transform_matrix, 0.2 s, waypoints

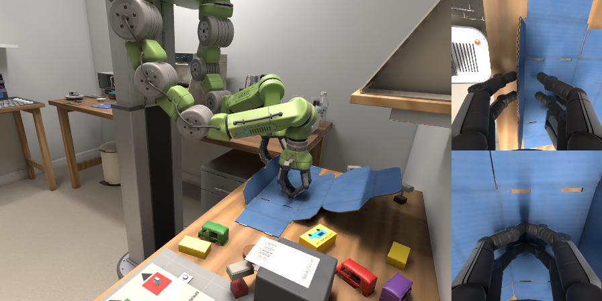R 530 -18 795, 3 4 -100, -100 -3 -3, 0, tips 19 -6 144, 18 3 144, -18 2 144, -18 -7 144. L 428 78 846, 16 0 -99, 99 4 16, 30, tips 18 23 147, 18 -23 147, -18 -22 146, -18 23 147. Base. Camera 732 -762 1199, -49 80 -34, 85 53 3
right matrix: 0.034 -0.999 0.030 0.530 -0.999 -0.032 0.040 -0.018 -0.039 -0.032 -0.999 0.795; gripper: 0.000; thumb: 0.019 -0.006 0.144; index: 0.018 0.003 0.144; middle: -0.018 0.002 0.144; ring: -0.018 -0.007 0.144
left matrix: -0.040 0.986 0.163 0.428 0.999 0.040 0.003 0.078 -0.003 0.163 -0.987 0.846; gripper: 0.030; thumb: 0.018 0.023 0.147; index: 0.018 -0.023 0.147; middle: -0.018 -0.022 0.146; ring: -0.018 0.023 0.147
base: 0.000 0.000 0.000

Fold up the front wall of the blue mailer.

right matrix: 0.039 -0.999 0.017 0.528 -0.998 -0.038 0.054 -0.019 -0.054 -0.019 -0.998 0.781; thumb: 0.019 0.017 0.131; index: 0.018 -0.031 0.121; middle: -0.018 -0.029 0.121; ring: -0.018 0.025 0.123
left matrix: -0.040 0.986 0.160 0.430 0.999 0.040 0.003 0.078 -0.003 0.160 -0.987 0.845; middle: -0.018 -0.023 0.146; ring: -0.018 0.022 0.147
